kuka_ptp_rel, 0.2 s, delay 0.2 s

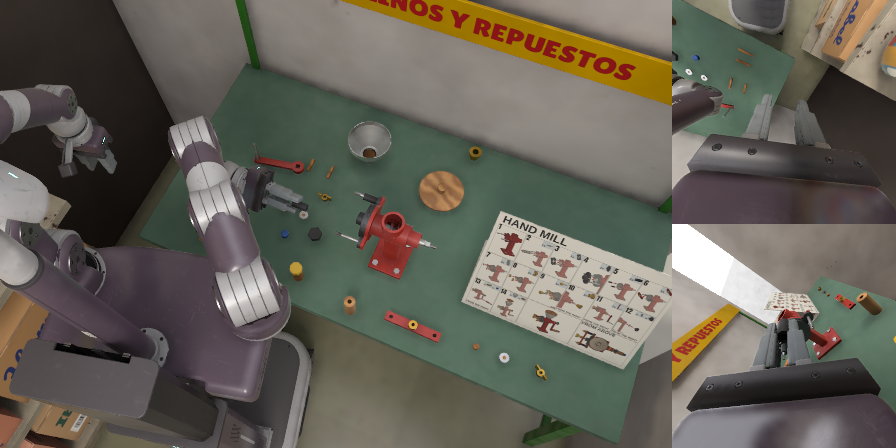R joints -32 79 4 85 136 -99 -144, 353 -186 240, -25 -97 1, -69 17 -71, 16. L joints 6 -4 14 129 0 40 -6, 313 216 381, 0 0 -100, 0 100 0, 34. Torso joints 817. Base. Camera -232 -443 1515, 39 11 -91, 18 -98 -4

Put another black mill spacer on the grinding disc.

R: PTP_REL {A1 0.06, A2 1.76, A3 0.60, A4 -0.82, A5 -1.15, A6 1.23, A7 0.85}
R: GRIP(0.0)
